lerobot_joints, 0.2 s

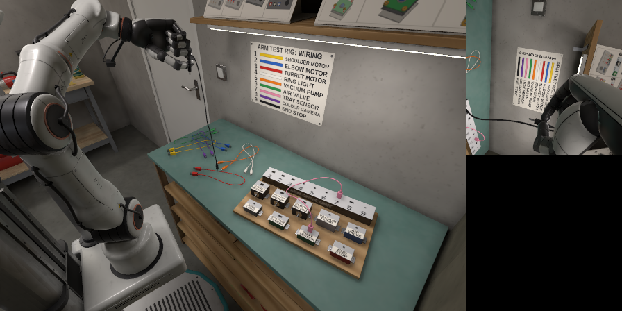R joints -64 -18 97 -94 101 -26, 432 196 521, 48 -71 -52, 82 57 -1, 0, tips 25 54 154, 26 78 158, 9 65 88, -15 62 79, -32 60 72. Torso joints 504. Base. Camera 156 -547 731, 38 70 -60, 85 -52 -7
{"j1.pos": -63.5, "j2.pos": -17.6, "j3.pos": 96.8, "j4.pos": -94.3, "j5.pos": 100.9, "j6.pos": -26.5, "grip.pos": 0, "thumb_x.pos": 25.4, "thumb_y.pos": 53.9, "thumb_z.pos": 154.2, "index_x.pos": 25.8, "index_y.pos": 78.2, "index_z.pos": 158.0, "middle_x.pos": 9.5, "middle_y.pos": 64.6, "middle_z.pos": 87.9, "ring_x.pos": -14.9, "ring_y.pos": 62.0, "ring_z.pos": 78.7, "little_x.pos": -31.8, "little_y.pos": 60.1, "little_z.pos": 71.5, "t1.pos": 504.2, "forward.pos": 0.0, "left.pos": 0.0, "turn_left.pos": 0.0}

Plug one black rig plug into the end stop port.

{"j1.pos": -63.5, "j2.pos": -17.6, "j3.pos": 96.8, "j4.pos": -94.3, "j5.pos": 100.9, "j6.pos": -26.5, "grip.pos": 0, "thumb_x.pos": 26.8, "thumb_y.pos": 64.1, "thumb_z.pos": 149.2, "index_x.pos": 27.8, "index_y.pos": 68.1, "index_z.pos": 152.6, "middle_x.pos": 9.5, "middle_y.pos": 64.9, "middle_z.pos": 88.0, "ring_x.pos": -14.3, "ring_y.pos": 61.8, "ring_z.pos": 78.2, "little_x.pos": -31.0, "little_y.pos": 60.1, "little_z.pos": 71.9, "t1.pos": 504.2, "forward.pos": 0.1, "left.pos": -0.1, "turn_left.pos": 0.0}
